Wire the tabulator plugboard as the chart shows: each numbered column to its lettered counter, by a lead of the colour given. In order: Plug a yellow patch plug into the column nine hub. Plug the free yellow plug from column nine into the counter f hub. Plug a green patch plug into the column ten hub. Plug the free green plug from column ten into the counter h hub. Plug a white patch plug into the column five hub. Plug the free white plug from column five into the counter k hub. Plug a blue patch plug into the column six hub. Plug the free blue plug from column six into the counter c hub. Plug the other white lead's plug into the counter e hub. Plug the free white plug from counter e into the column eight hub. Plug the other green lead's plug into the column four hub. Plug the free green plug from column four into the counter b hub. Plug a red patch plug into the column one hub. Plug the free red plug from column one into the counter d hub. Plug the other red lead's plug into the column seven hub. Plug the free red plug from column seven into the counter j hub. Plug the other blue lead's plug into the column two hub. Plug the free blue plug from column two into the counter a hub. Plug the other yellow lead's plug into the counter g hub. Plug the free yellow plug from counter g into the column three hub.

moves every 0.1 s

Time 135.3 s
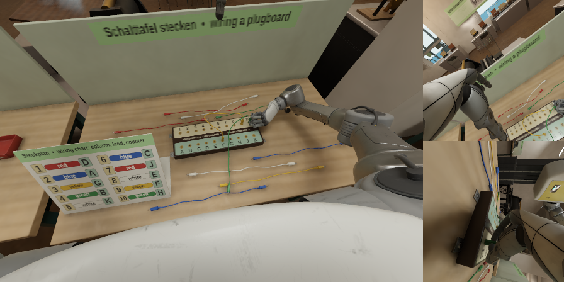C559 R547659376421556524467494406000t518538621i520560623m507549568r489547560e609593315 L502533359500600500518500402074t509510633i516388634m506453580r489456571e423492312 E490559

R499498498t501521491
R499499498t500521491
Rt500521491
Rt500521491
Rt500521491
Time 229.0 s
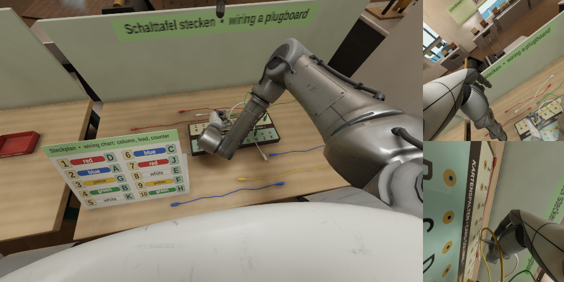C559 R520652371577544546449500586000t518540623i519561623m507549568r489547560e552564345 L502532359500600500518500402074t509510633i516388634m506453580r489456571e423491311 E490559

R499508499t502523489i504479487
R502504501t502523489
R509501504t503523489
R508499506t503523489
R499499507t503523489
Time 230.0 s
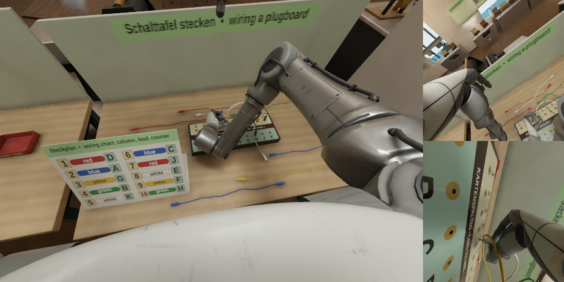C559 R517654372577544546449500586000t518540623i519561624m507549568r489547560e549566344 L502532359500600500518500402074t509510633i516388634m506453580r489456571e424491311 E490559

R499499487t503523489e494501499
R503499488t503523489e498499500
R507499490t503523489
R510499493500500499500t503523489
R512499498t503523489
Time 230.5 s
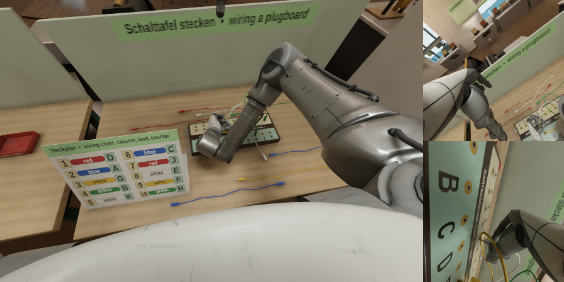C559 R520654368577544546448501586000t518540623i519561624m507549568r489547560e549566344 L502532359500600500518500402074t509510633i516388634m506453580r489456571e423491311 E490559

R511499502t503523489
R509499505t503523489
R506499509t503523489
R501499511t503523489
R495499506t503523489
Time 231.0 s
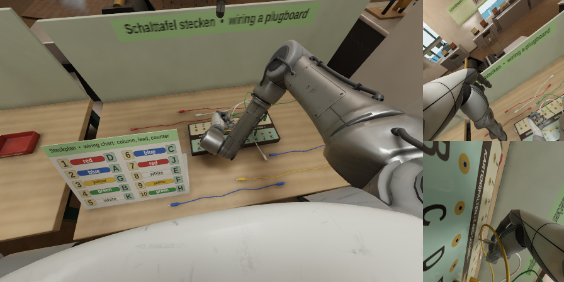C559 R523654372577544546449501586000t518540623i519561624m507549568r489547560e552565345 L502532359500600500518500402074t509510633i516388634m506453580r489456571e423491311 E490559

R490498498t503523489
R490498494t503523489
Rt503523489
R498499498t503523489
Rt503523489
R500499499t503523489
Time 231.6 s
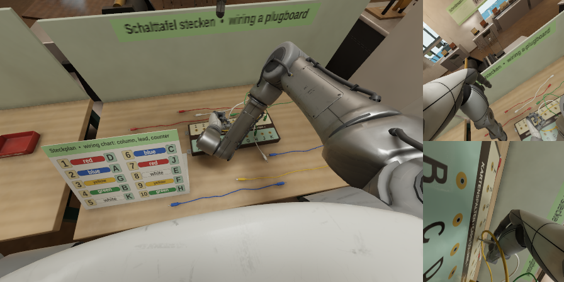C559 R520654371577544546448501586000t518540623i519561624m507549568r489547560e550565345 L502532359500600500518500402074t509510633i516388634m506453580r489456571e423491311 E490559

Rt503523489
R500499499501500500500t503523489
R499499498503500501500t503523489
R499499498503500501500t503523489e494502499
Rt503523489e497499500
R500500499t503523489
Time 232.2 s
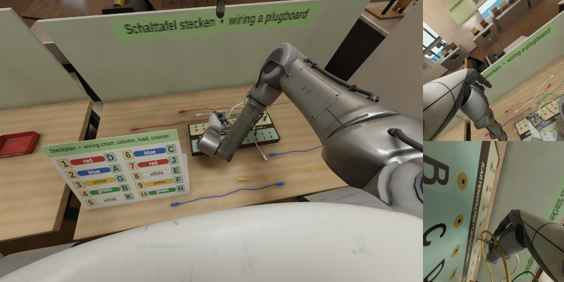C559 R520654371577543547448498586000t518540623i519561624m507549568r489547560e549566344 L502532359500600500518500402074t509510633i516388634m506453580r489456571e423491311 E490559

R500502499t503523489
R500503499t503523489
R500503499t503523489
R500503499t503523489
Rt503523489
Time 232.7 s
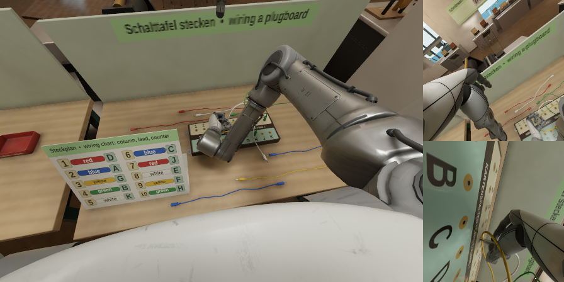C559 R520655371577543547448498586000t518540623i519561624m507549568r489547560e549567344 L502532359500600500518500402074t509510633i516388634m506453580r489456571e423491311 E490559

Rt503523489
Rt503523489
Rt503523489
Rt503523489
Rt503523489
R500501499t503523489
R500503499t503523489
R500505499t503523489
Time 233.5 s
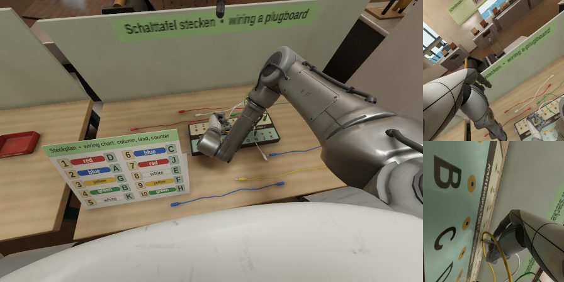C559 R520656371577543547448498586000t518540623i519561624m507549568r489547560e549568344 L502532359500600500518500402074t509510633i516388634m506453580r489456571e423491311 E490559

R500505500t503523489
R500507499t503523489
R500509499t503523489
R501510500500500500500t502523489
R501509500t503523489
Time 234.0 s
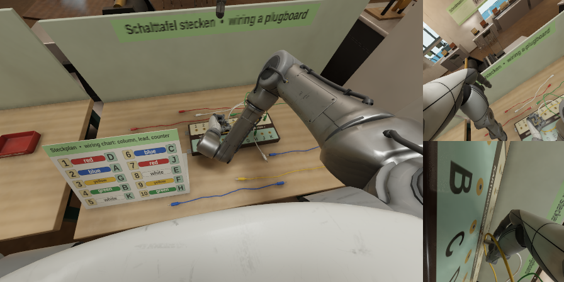C559 R519658371577542548449497586000t518539623i519560623m507549568r489547560e549570344 L502532359500600500518500402074t509510633i516388634m506453580r489456571e423491312 E490559

R501508499t503524489
Rt503524489
R501504500t503524489
R501501500t503524489
R501500500t503524489
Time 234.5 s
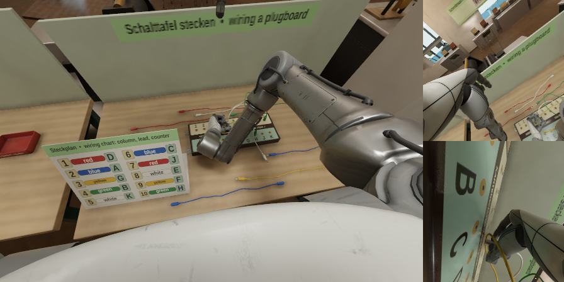C559 R519659371577543548448498586000t518540623i519560624m507549568r489547560e549570344 L502532359500600500518500402074t509510633i516388634m506453580r489456571e423491312 E490559

Rt503523489
Rt503524489
Rt503524489
Rt503524489
Rt503523489
Rt503523489
Rt503523489
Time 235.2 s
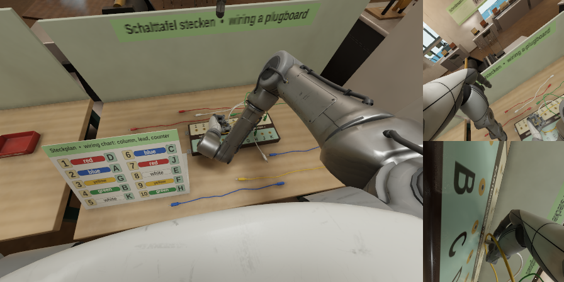C559 R519659371577543548448497586000t518540623i519560624m507549568r489547560e549570344 L502532359500600500518500402074t509510633i516388634m506453580r489456571e423491311 E490559

R500499499t503523489
Rt503523489
Rt503523489
Rt503523489
R500499499t503523489
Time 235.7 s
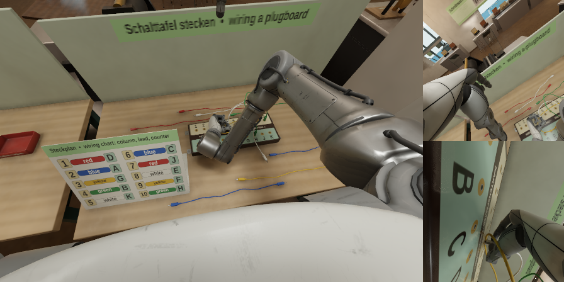C559 R519658370577543548448497586000t518540623i519560624m507549568r489547560e549570343 L502532359500600500518500402074t509510633i516388634m506453580r489456571e423491311 E490559

Rt503523489
Rt502523489
Rt503523489
Rt503523489
Rt503521490i504480488
Rt501511495i502490494m500499504r500498504
Rt499498499i499503499m500499505r500499506
Rt499492499i499509500m500499506r500497508
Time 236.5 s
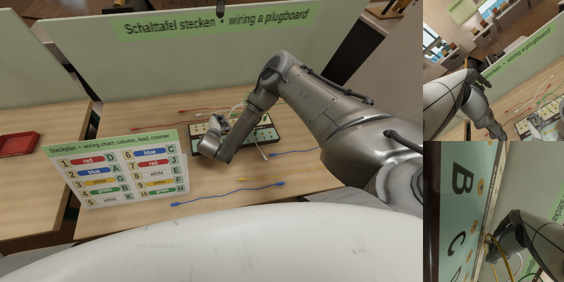C559 R519658370577543547448498586000t518539622i519561623m507548572r489545564e549570343 L502532359500600500518500402074t509510633i516388634m506453580r489456571e423491311 E490559

Rt498491500i498510501r500498507
Rt499493500i499507501r500499505
Rt500498500i500502500m500500502
Rm500500502
R500495499i500499500m500500505
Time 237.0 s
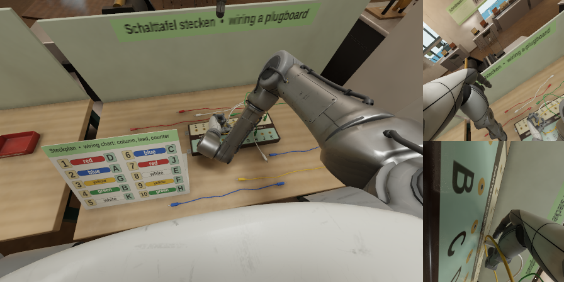C559 R519658370577543547448498586012t516531622i518571624m507547576r489544571e549570343 L502532359500600500518500402074t509510633i516388634m506453580r489456571e423491311 E490559

R502487499
R503483500
R502486500
R500491499
R500496499
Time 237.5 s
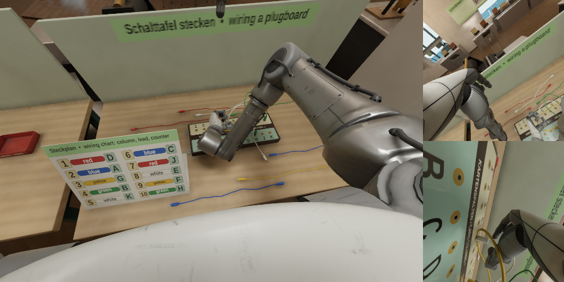C559 R520652371577543548448498586011t516531622i518570624m507547580r489544571e551566345 L502532359500600500518500402074t509510633i516388634m506453580r489456571e423491311 E490559

hold
Rt500501500i500498500
Rt501504501i501495500
Ri501495500
Rt501505500i501494500
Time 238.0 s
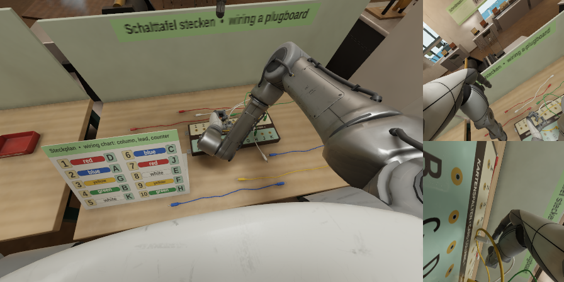C559 R520652371577543547448498586006t517534623i519566624m507547580r489544571e551566345 L502532359500600500518500402074t509510633i516388634m506453580r489456571e423491311 E490559

Rt501506500i500495500
Rt501506500i500495500
Rt501505500i500494500
Rt501506500i501494500
Rt501506500i501494499
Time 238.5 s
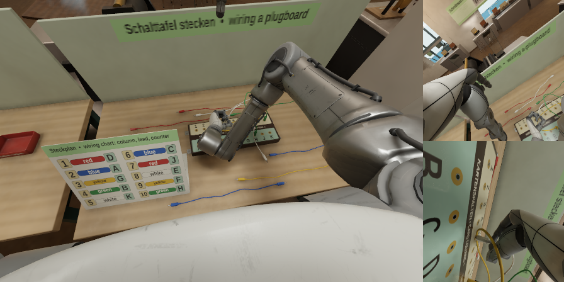C559 R520652371577543548448498586000t518541623i519559625m507547580r489544571e551566345 L502532359500600500518500402074t509510633i516388634m506453580r489456571e423491311 E490559

Rt501503499i500500499
Rt501506497i501493496m500500499r500500499
Rt501511495i502488494m500500496r500500497
Rt502514494i503485492
Rt502514495m500500497r500500497
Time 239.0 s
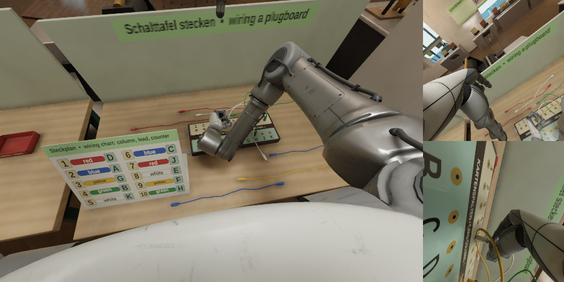C559 R520652371577543548448497586000t518543623i519558624m507547577r489544569e551566345 L502532359500600500518500402074t509510633i516388634m506453580r489456571e423491311 E490559

Rt502514495m500500497r500500497
R500501499t502513494m500500497r500500497
R500503499t502513494m500500497r500500497
R500504499t502513494i503486493m500500497r500501497
R500505499t502513495m500500497r500501497
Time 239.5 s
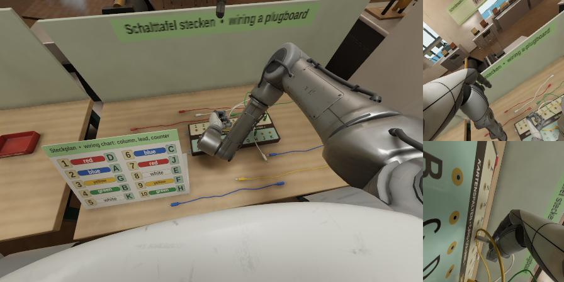C559 R520653371577543548449497586000t518543623i519558624m507547572r489544564e551566345 L502532359500600500518500402074t509510633i516388634m506453580r489456571e423491311 E490559

R500506499t502514495m500500497r500501497
R500507499t502514495m500500497
R501508498t502514494m500501498r500501498
R501509498
R501509499
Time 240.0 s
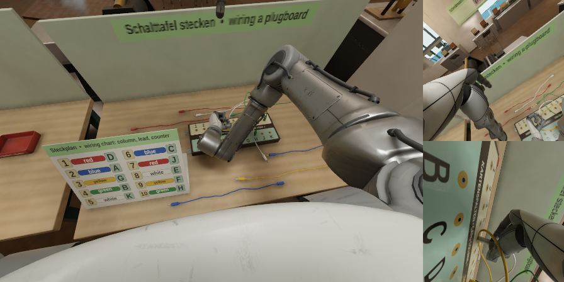C559 R520654371577543548449497586000t518543623i519558624m507548568r489546560e551567345 L502532359500600500518500402074t509510633i516388634m506453580r489456571e423491312 E490559

R501509499e496504499
R501510499
R500500500500500500500
hold
L500500501
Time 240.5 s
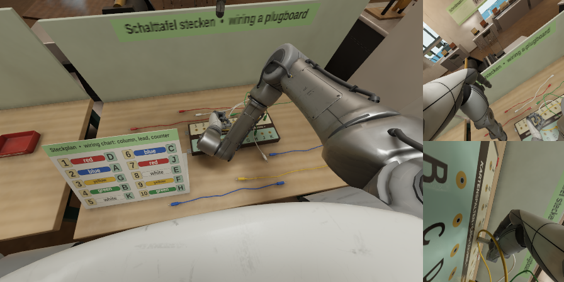C559 R520653371577543548449497586000t518542623i519557624m507548568r489546560e551567345 L502532360500600500518500402074t509510633i516388634m506453580r489456571e423491312 E490559

hold
R501501498
hold
hold
R501500499499500500500
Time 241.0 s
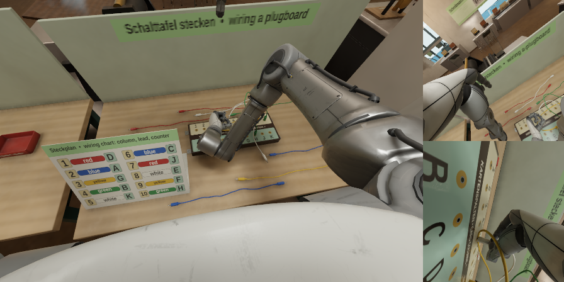C559 R520653371577542548449497586000t518542623i519557624m507548568r489546560e551567345 L502532359500600500518500402074t509510633i516388634m506453580r489456571e423491311 E490559

R501499499
R501499499499499500500
hold
R501499499
hold
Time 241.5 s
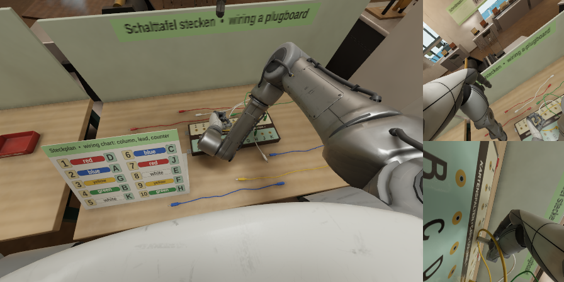C559 R520653371576543548448498585000t518542623i519557624m507548568r489546560e551566345 L502532359500600500518500402074t509510633i516388634m506453580r489456571e423491311 E490559

Rt501512495i502489494r500501500
Rt501508497i501493496m500500501r500500501
Rt501507498i501494497m500499503r500499503
Rm500499504r500499504
Rt501507497
Rt501507497m500500503r500500502
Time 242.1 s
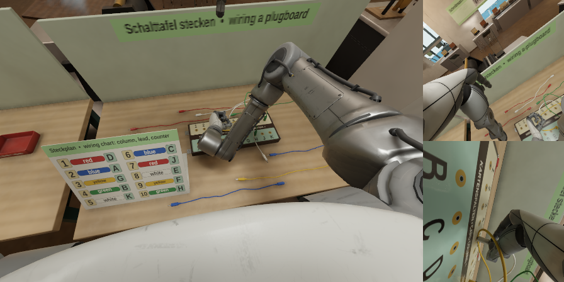C559 R520653371576543548448498585000t518543623i519558625m507547572r489545564e551566345 L502532359500600500518500402074t509510633i516388634m506453580r489456571e423491311 E490559

hold
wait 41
Rt501506498i501494497m500500501r500499501
Rt500500499i500501498m500500502r500499503
Rt499492499i499508499m499500505r500499505
Rt499489500i499511500m499500506r500499505
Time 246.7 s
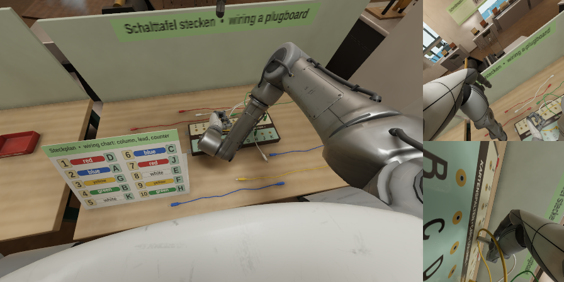C559 R520653371576543548448498585000t518540622i519561623m507547576r489544568e551566345 L502532359500600500518500402074t509510633i516388634m506453580r489456571e423491311 E490559

Rt499490500i499510500m500500503
Rt499495500i499505500m500500502
Rt500499500
hold
R499502499
R500510499
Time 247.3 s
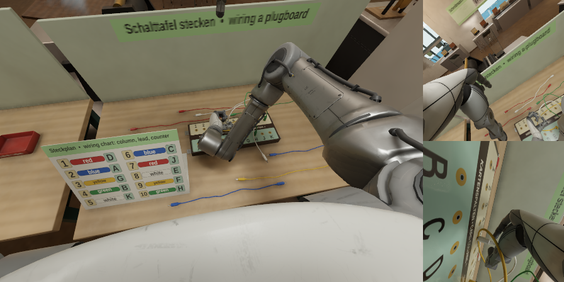C559 R520654371576543548448498585011t517531622i518570624m507547580r489543571e551566344 L502532359500600500518500402074t509510633i516388634m506453580r489456571e423491311 E490559

R500513499t500503500i500497500
R500507499t501505500i501495500
R500501499500500500500t501505500i501495500
Rt501505500i501495500
Rt501505500i500495500
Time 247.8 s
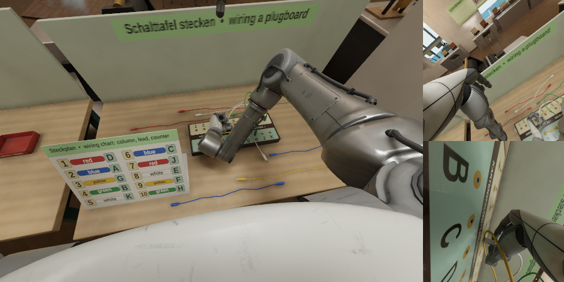C559 R521657371577543548448498585003t517537623i519565624m507547580r489543571e551569344 L502532359500600500518500402074t509510633i516388634m506453580r489456571e423491311 E490559

Rt500501500i500495500
R499499499t500504498i500496498
Rt501514495i502487493m500500497r500501498
Rt502522491i504480488r500500497
Rt503524490i505479487m500500496r500500497
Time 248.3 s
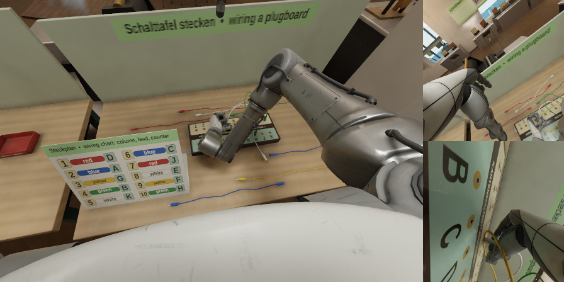C559 R520657371577543548448498585000t518539622i519562624m507547578r489544569e551569344 L502532359500600500518500402074t509510633i516388634m506453580r489456571e423491311 E490559

Rt502523490m500500497r500500497
Rt502522490m500500497r500500497
Rt502522490m500500497r500500497
Rt502522490m500500497r500501497
Rt502522490m500500497r500501497
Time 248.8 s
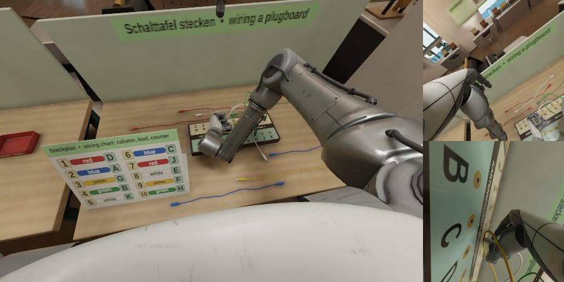C559 R520657371577543548448498585000t518540622i519562623m507547573r489544564e551569344 L502532359500600500518500402074t509510633i516388634m506453580r489456571e423491311 E490559

Rt502522490m500500497r500501497
R499497499t502522490m500500497
R499495499t502522491m500501497r500501498
R499492499t502522490
R499490499t502522490m500501499r500502499
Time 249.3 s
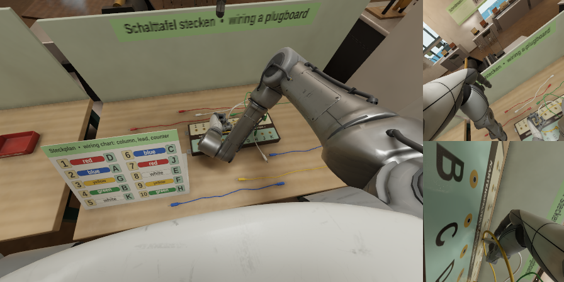C559 R520656371577543548448498585000t518540622i519562623m507548568r489546561e551568344 L502532359500600500518500402074t509510633i516388634m506453580r489456571e423491311 E490559

R500489499t502522490
R500489499t502522491
R500486499t502522491
R500482499t502522490e501486503
R500477499t502522490e502481504
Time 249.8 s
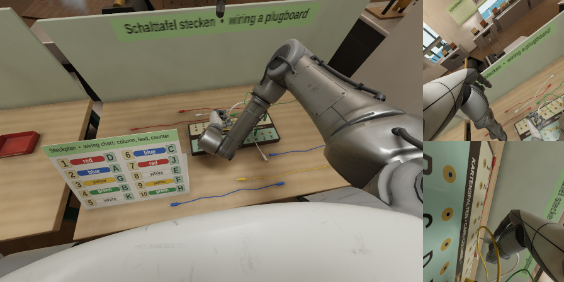C559 R520649371576543548448498585000t518540622i519562623m507548568r489547560e553563345 L502532359500600500518500402074t509510633i516388634m506453580r489456571e423491311 E490559

R499475499t502522490e502483503
R499482498t502522490e502489502
R500492499t502522490
Rt502522490
Rt502522491
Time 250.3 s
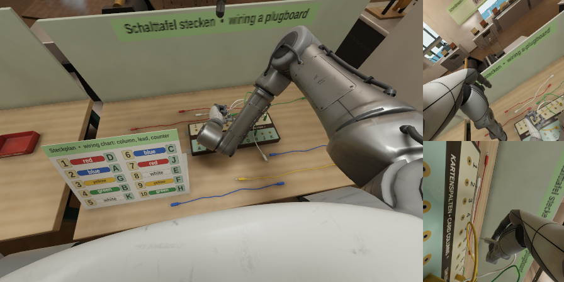C559 R520642371577543548448498585000t518540622i519562623m507548568r489547560e554558346 L502532359500600500518500402074t509510633i516388634m506453580r489456571e423491311 E490559

Rt502522491
Rt502522490
Rt502522490
Rt502522490
Rt502522490
Rt502522490
Rt502522490
Rt502522490
Rt502522490
Rt502522490
Rt502522490
Rt502522490
Rt502522490
Rt502522490
Rt502522490
Rt502522490
Rt502522490
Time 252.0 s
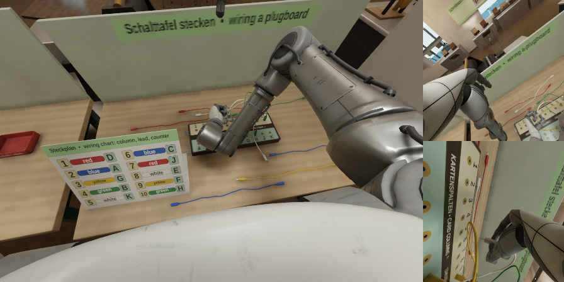C559 R520642371577543548448498585000t518540622i519562623m507548568r489547560e554558346 L502532359500600500518500402074t509510633i516388634m506453580r489456571e423491311 E490559

R499505498t502522490
R499512498501500499500t502522490
R499516497t502522490
R499515497502500499500t502522490
R500514498t502522490
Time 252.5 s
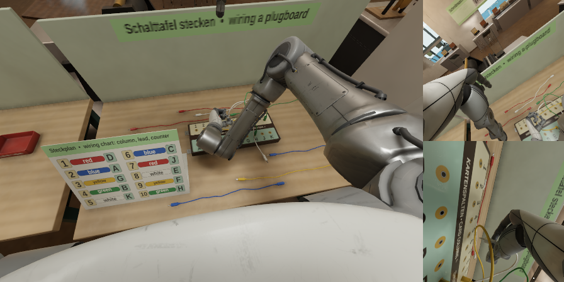C559 R520648370577541548448497586000t518540622i519562623m507548568r489547560e552564345 L502532359500600500518500402074t509510633i516388634m506453580r489456571e423491311 E490559

R500513498t502522490e493510497
R500511498t502522490
R500508499t502522490
R500506499t502522490
R499504499t502522490
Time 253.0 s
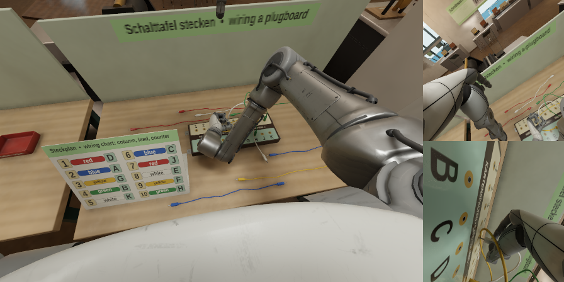C559 R520655370577541548448497586000t518540622i519562623m507548568r489547560e550568344 L502533359500600500518500402074t509510633i516388634m506453580r489456571e423491311 E490559

R499503499t502522490
R500503499t502522490
Rt502522491
Rt502522491
R501503499t502522491
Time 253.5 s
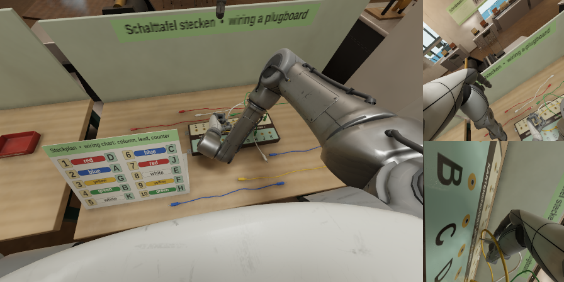C559 R520655371577541549448497585000t518540622i519562623m507548568r489547560e550569344 L502533359500600500518500402074t509510633i516388634m506453580r489456571e423491312 E490559

Rt502522490
Rt502522490
Rt502522490
Rt502522491
Rt502522491
Rt502522491
Rt502522490
Rt502522490
Rt502522490
Rt502522491
Rt502522491
Rt502522491
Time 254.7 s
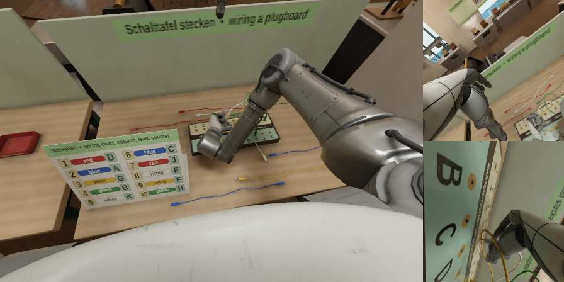C559 R520655371577541549448497585000t518540621i519562623m507548568r489547560e550569344 L502533359500600500518500402074t509510633i516388634m506453580r489456571e423491312 E490559

Rt502522490
Rt502522490
Rt502522490
Rt502522491
Rt502522491
Rt502522491
Rt502522490
Rt502522490
Rt502522490
Rt502522491
Rt502522491
Rt502522491
Rt502522490
Rt502522490
Rt502522490
R501501499t502522491
R501500499t502522491
R501499499500500501500t502522491
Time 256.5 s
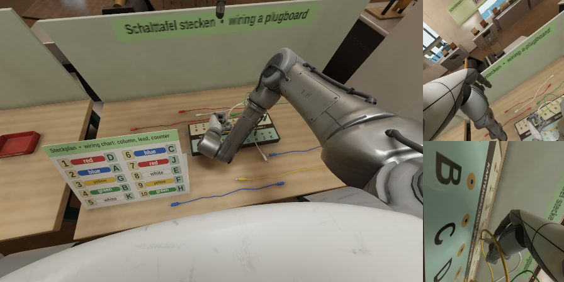C559 R520655370577541549448497585000t518540622i519562623m507548568r489547560e550569344 L502533359500600500518500402074t509510633i516388634m506453580r489456571e423491311 E490559

R501498500500500503500t502522490
R502497500501500504500t502522490
R502497500501500505500t502522490
Rt502522490
Rt502522490
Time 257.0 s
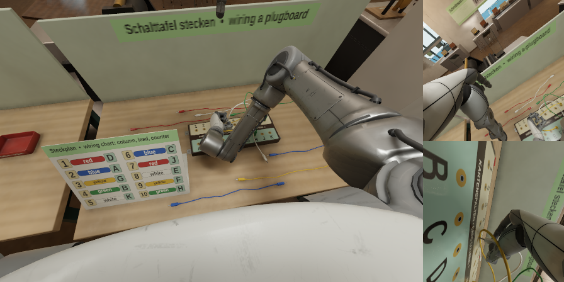C559 R521654371574546549448493585000t518540622i519562623m507548568r489547560e553568344 L502533359500600500518500402074t509510633i516388634m506453580r489456571e423491311 E490559

R500502499t502522490
R500504499t502522490
R500504499t502522490
R499503499t502522490
Rt502522490
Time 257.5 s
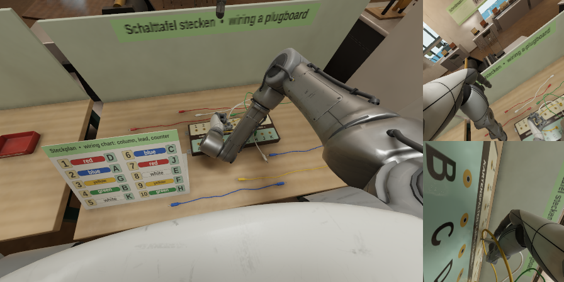C559 R521656371574546549448493585000t518540622i519562623m507548568r489547560e553569344 L502533359500600500518500402074t509510633i516388634m506453580r489456571e423491311 E490559

Rt502522490
Rt502522490
Rt502522490
Rt502522490
Rt502522491
Rt502522491
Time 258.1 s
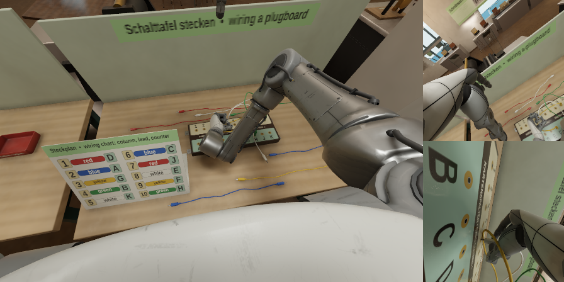C559 R520656371574546549448493585000t518540622i519562623m507548568r489547560e553569344 L502533359500600500518500402074t509510633i516388634m506453580r489456571e423491311 E490559

R501502499t502522490
R501503499t502522490
R500503500t502522490
R500502500t502520491i504481489r500499501
Rt501510496i502490495m500499504r500498504
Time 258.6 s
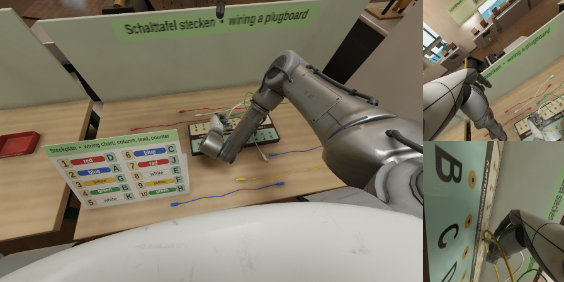C559 R521657371574546549448493585000t518540622i519562623m507548568r489546561e553570344 L502533359500600500518500402074t509510633i516388634m506453580r489456571e423491311 E490559

R500501499t499497499i500502499m500498508r500497507
Rt499492500i499507500m500500507r500499506
Rt499492501i499508501m500500504r500499506
Rt499494501m500500502r500499505
Rt500498501i500502501m500500502r500499503
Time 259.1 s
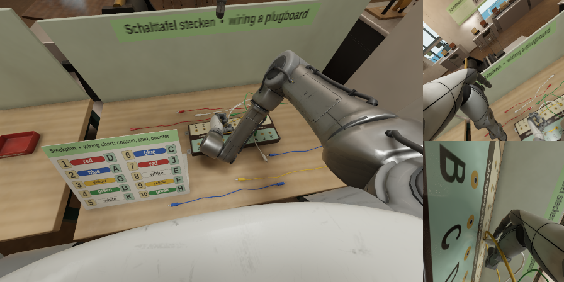C559 R521658371574546549448493585011t516531622i518571624m507547577r489543571e553570343 L502533359500600500518500402074t509510633i516388634m506453580r489456571e423491311 E490559

Ri500499500m500500504
Rt500501500
hold
hold
R499493499e498494502
R498486499e499489503
